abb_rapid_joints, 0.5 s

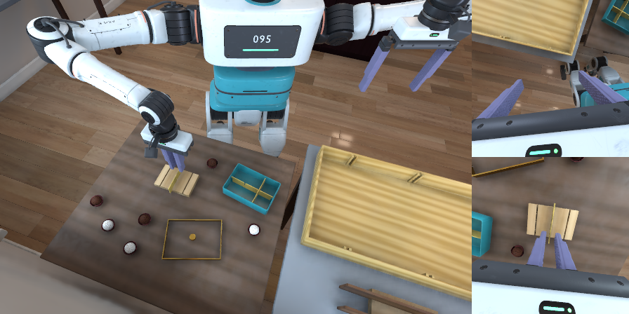R joints 109 62 -117 126 -88 77 83, 362 -259 62, 0 0 -100, -37 -93 0, 20. L joints 148 74 -106 121 -54 115 -126, 280 329 309, 0 0 -100, 0 -100 0, 128. Torso joints 319. Base. Camera 774 -105 735, -55 4 -84, 4 100 2
T_ROB_R: MoveAbsJ [109.5,62.1,-117.1,125.7,-88.0,76.8,82.6], vmax, fine, tool0;
T_ROB_R: g_MoveTo 19.7;
T_ROB_L: MoveAbsJ [148.3,74.2,-105.8,121.5,-53.6,115.3,-126.4], vmax, fine, tool0;
T_ROB_L: g_MoveTo 128.0;
Set_torso [318.9];
Set_base [0.0,0.0,0.0];

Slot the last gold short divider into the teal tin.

T_ROB_R: MoveAbsJ [108.2,61.6,-117.5,125.3,-89.3,75.7,83.1], vmax, fine, tool0;
